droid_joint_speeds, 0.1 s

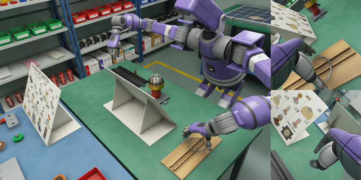R joints 146 96 -93 104 103 -75 -16, 436 -437 203, 0 0 -100, 91 42 0, 11, tips 15 29 124, 15 66 126, 7 44 74, -10 40 66. L joints 119 62 -97 86 125 -68 -76, 508 260 42, 0 0 -100, 0 100 0, 96, tips 15 10 124, 21 -104 125, 4 -104 126, -13 -105 122. Torso joints 336. Base. Camera 1094 594 794, -49 -65 -58, -76 64 -7

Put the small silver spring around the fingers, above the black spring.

[0.00, 0.00, 0.00, 0.00, 0.00, 0.00, 0.00, 0.89, 0.000, 0.000, 0.000, 0.000, 0.000, 0.000, 0.000, 0.000, 0.000, 0.000, 0.000, 0.000, -0.05, -0.01, 0.00, -0.02, -0.01, 0.03, -0.03, 0.00, 0.000, 0.000, 0.000, 0.000, 0.000, 0.000, 0.000, 0.000, 0.000, 0.000, 0.000, 0.000, 0.000, 0.000, 0.000, 0.00]
